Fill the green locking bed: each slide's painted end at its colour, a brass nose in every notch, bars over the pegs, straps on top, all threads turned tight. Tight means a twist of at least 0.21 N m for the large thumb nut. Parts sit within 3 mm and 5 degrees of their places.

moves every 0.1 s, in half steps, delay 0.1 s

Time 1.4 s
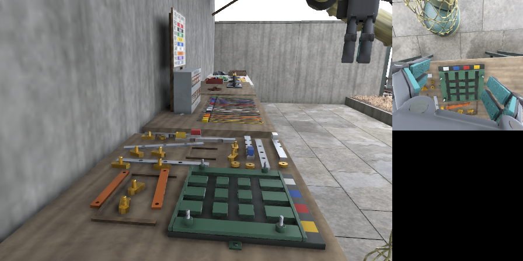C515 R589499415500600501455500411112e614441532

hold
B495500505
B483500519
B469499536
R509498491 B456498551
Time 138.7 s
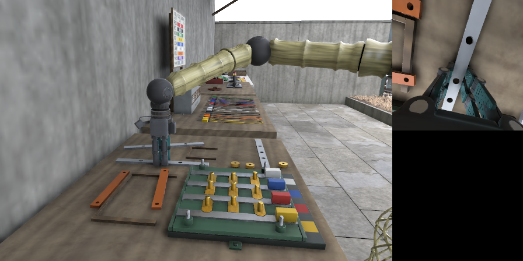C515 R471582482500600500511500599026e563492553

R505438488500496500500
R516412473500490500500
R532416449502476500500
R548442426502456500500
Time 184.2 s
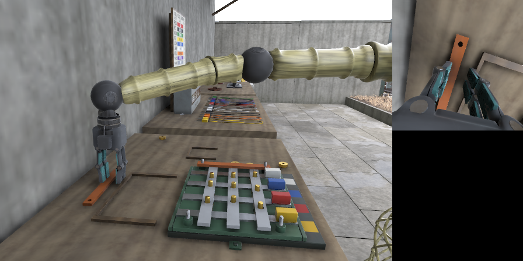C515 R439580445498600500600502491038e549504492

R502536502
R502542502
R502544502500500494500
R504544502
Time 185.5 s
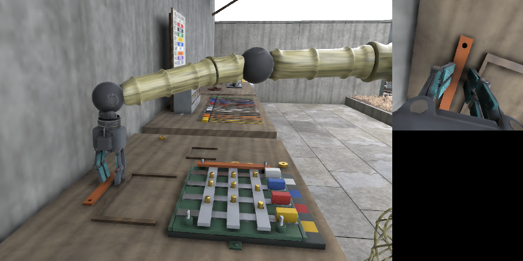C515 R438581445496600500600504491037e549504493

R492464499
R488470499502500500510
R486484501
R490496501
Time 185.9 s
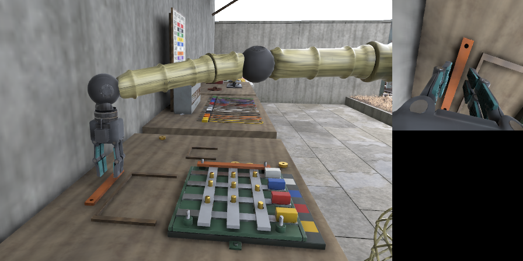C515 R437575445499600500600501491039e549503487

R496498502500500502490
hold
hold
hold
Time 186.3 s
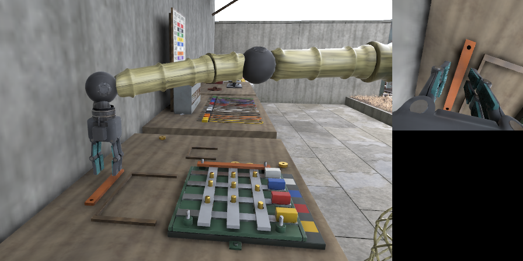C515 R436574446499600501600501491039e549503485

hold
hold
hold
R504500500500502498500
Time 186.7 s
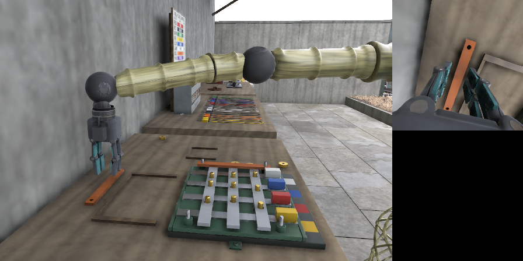C515 R436574446499600501600501491038e549503485

R510502501
R510510501498502498500
R506518503
R502526500
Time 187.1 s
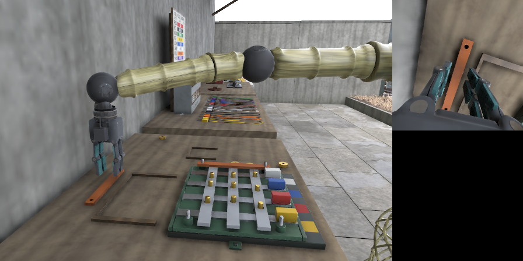C515 R437575446500600500599500490038e549503488

R502526498
R502520498
R500514502
R500510500
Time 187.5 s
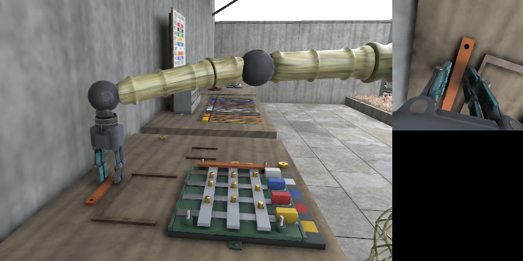C515 R438581446500600500599500490038e549506487

R500506500
hold
hold
hold
R500500500500500500462
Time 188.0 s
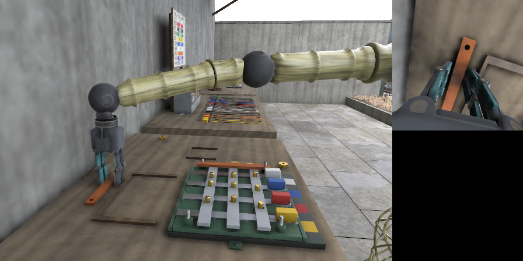C515 R438582446500600500599500490038e549507487

hold
hold
hold
R502496500
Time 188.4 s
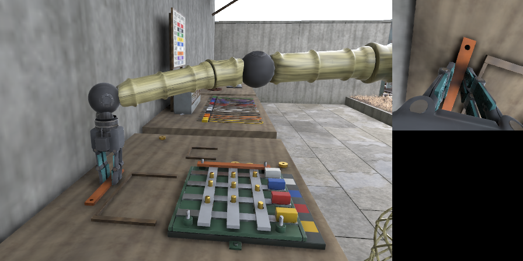C515 R437582446500600500599500490024e549507487

R502476498
R504450496
R519422482500494500500
R539410467500484500500
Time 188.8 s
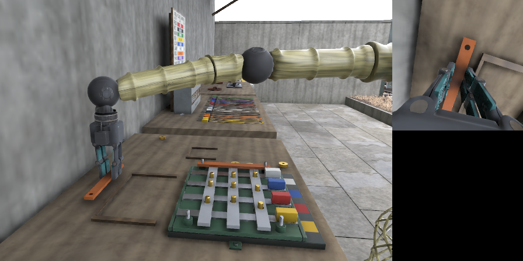C515 R439573445500600500600500491024e549500491

R564430447498470500500
R582460429498458498500
R592484420498448498500
R594494418498442498500
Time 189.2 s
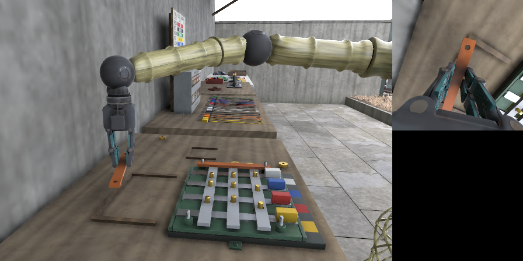C515 R455563431500600501598500521024e550488503

R594496418498438498500
R594496418500436498500
R593498416500436498500
R595498416498434498500
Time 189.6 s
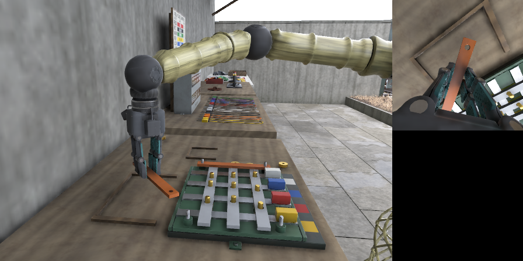C515 R473563416500600501581500558024e550485505

R596496418498434498500
R596496418498436498500
R593498416498442498500
R592500418500446498500
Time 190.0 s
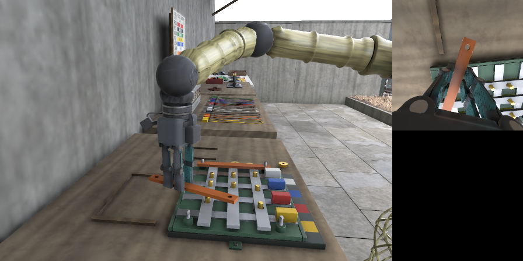C515 R493563398500600500545500589024e550483501

R584498427500454498500
R573500438498466498500
R551508458498478498500
R528516476500488498500
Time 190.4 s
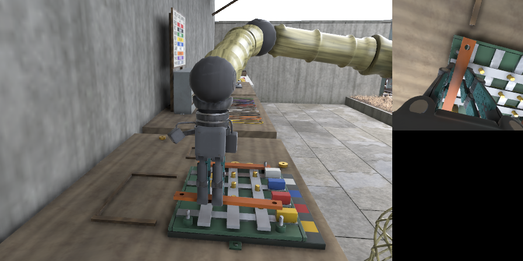C515 R510564383500600500516500599024e550482494

R511512489
hold
hold
hold
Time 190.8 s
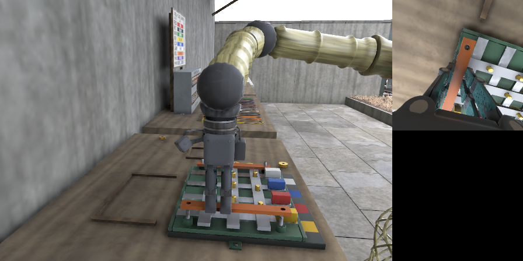C515 R512566381501600500512500599024e550483491

hold
hold
R500500500
R498504500
R498510500
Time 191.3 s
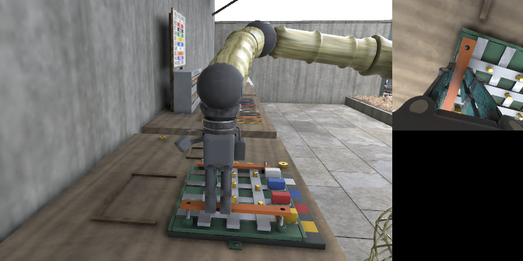C515 R512566381501600500512500599024e550483492

R500514500
R502516500498500502500
R502518498
R500516500
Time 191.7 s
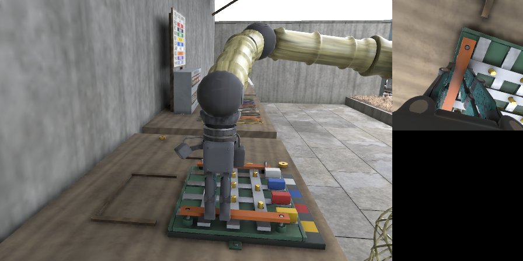C515 R512570381500600500512500599024e550485491

R500512500e498514498
R502506500e498512500
hold
hold
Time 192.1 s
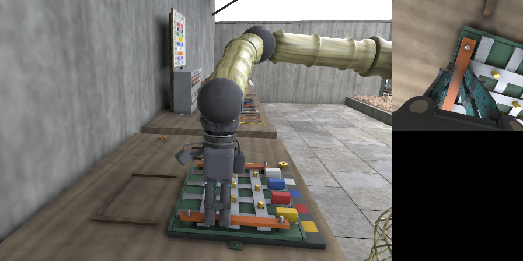C515 R512573381500600500512500599024e550487492

R500498500
R500500500500500500514
hold
hold
hold
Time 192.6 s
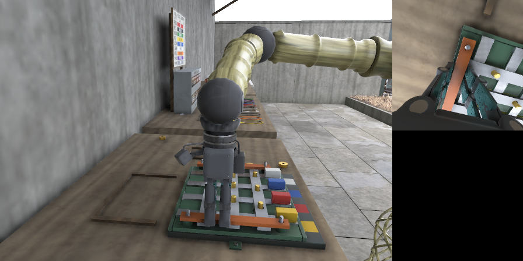C515 R512573381500600500512500599036e549488492

R500496500
R500478504
R503460514500496500500
R512458549500474500500
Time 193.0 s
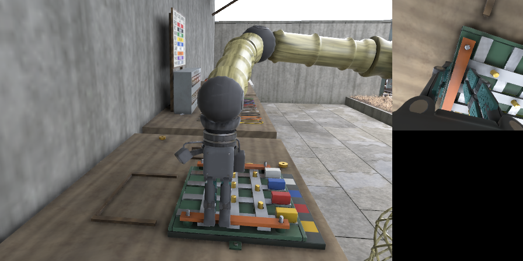C515 R512571381500600500512500599038e550486492

R521468583500450500500
R520482601500434500500
R522494599502426500500
R521498591502422498500e514506593
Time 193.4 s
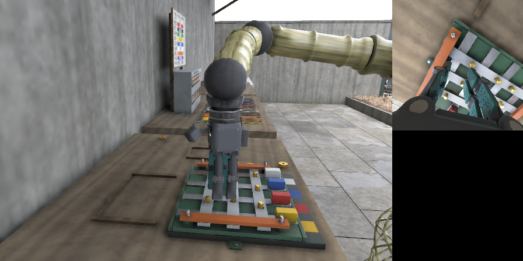C515 R515564396499600499480500598038e551482509

R521500587502422498500e515510587
R519500585502422500500e517510581
R519500581500422500500
R518500577500424498500
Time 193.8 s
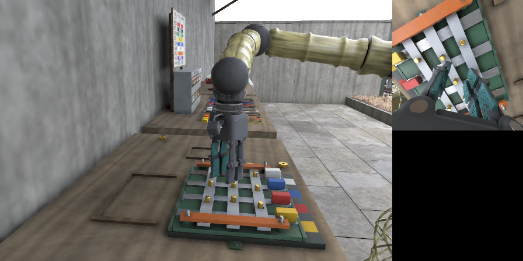C515 R520564416499600500429499571038e554483528

R516500577502424498500
R516500577502422500500
R518500577502422500500
R518498577502424500500e532510574
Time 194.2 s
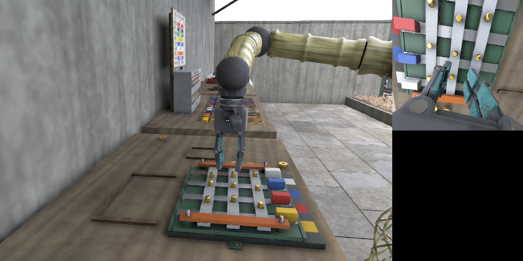C515 R524564433500600500402500520038e560483545

R519498579500424500500
R519500583500424498500
R519500587502424498500
R521502591502424500500
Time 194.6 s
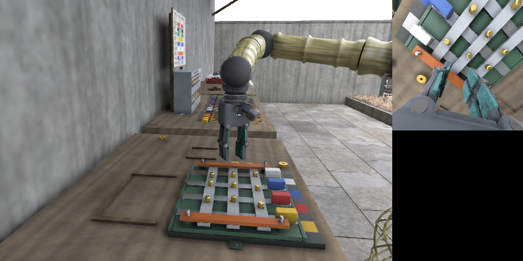C515 R528564450500600500407500463038e568485561

R522506595502424500500e555514580
R519518589502434500500
R516532575502450498500
R512540543502472498500
